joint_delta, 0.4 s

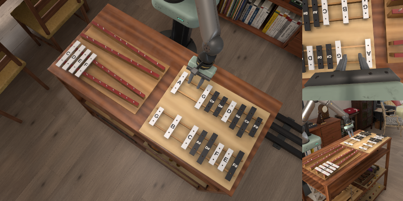R joints -39 31 13 103 -35 38 73, 453 387 954, 34 1 -94, 4 -100 0, 35. Torso joints 521. Base. Camera 900 503 1942, -26 -21 -94, -59 81 -2

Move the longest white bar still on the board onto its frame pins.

R440557502430486532554500
